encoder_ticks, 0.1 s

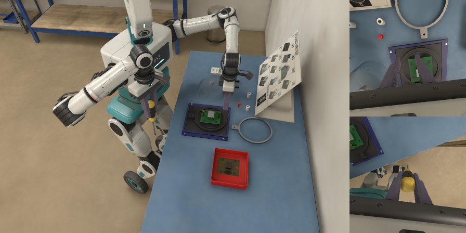R joints 137 59 -93 112 -52 114 -113, 320 -270 288, 0 1 -100, -11 -99 -1, 29. L joints 110 24 -104 91 -72 84 -94, 477 92 100, 0 0 -100, 39 -92 0, 41. Torso joints 322. Base. Camera 829 -788 1057, -40 53 -75, 82 56 -5
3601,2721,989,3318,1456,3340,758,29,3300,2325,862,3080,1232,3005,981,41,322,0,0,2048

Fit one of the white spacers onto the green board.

3602,2720,989,3317,1457,3342,758,0,3278,2367,847,3037,1208,3005,899,41,322,0,0,2048
